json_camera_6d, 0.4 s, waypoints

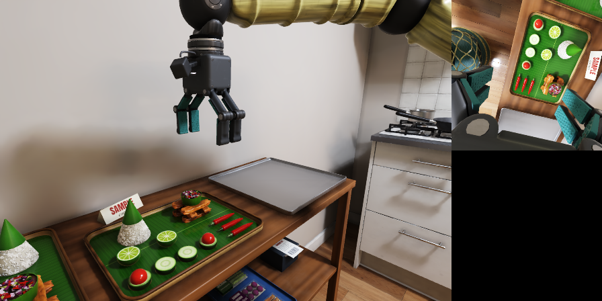R -37 -27 485, -1 96 27, -69 -20 70, 110. Camera 1195, 0 -97 -26
{"arm": {"position": [-0.037, -0.027, 0.485], "rotation": [-0.728, 0.182, -0.661, -0.685, -0.204, 0.699], "gripper": 0.110}}

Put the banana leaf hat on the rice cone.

{"arm": {"position": [0.038, -0.022, 0.473], "rotation": [-0.725, 0.184, -0.664, -0.689, -0.189, 0.700], "gripper": 0.111}}
